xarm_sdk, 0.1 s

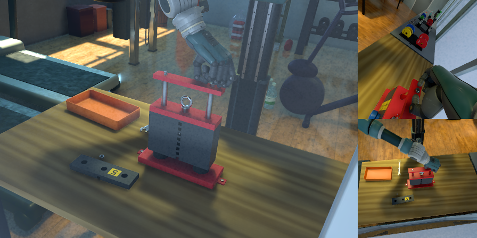R 480 16 1077, 0 0 -100, 9 100 0, 11, tips 18 28 106, 17 66 108, 6 43 74, -10 40 66, -21 39 59. Base. Camera 1184 241 1395, -80 -35 -49, -44 90 7
arm.set_servo_cartesian([480.0, 15.7, 1076.5, 179.9, -0.1, 175.1])
arm.set_gripper_position(101)
arm.move_thumb(17.9, 28.2, 106.4)
arm.move_index(17.4, 65.9, 107.6)
arm.move_middle(6.3, 43.4, 73.7)
arm.move_ring(-10.1, 40.2, 65.8)
arm.move_little(-21.5, 39.1, 59.1)
base.move(0.0, 0.0, 0.0)

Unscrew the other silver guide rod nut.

arm.set_servo_cartesian([479.5, 15.8, 1076.2, 179.8, 0.4, 175.6])
arm.set_gripper_position(41)
arm.move_thumb(17.9, 33.2, 106.4)
arm.move_index(18.4, 60.9, 107.6)
arm.move_middle(6.3, 43.5, 73.9)
arm.move_ring(-10.2, 40.3, 64.9)
arm.move_little(-20.9, 38.4, 58.5)
base.move(0.0, -0.1, 0.0)
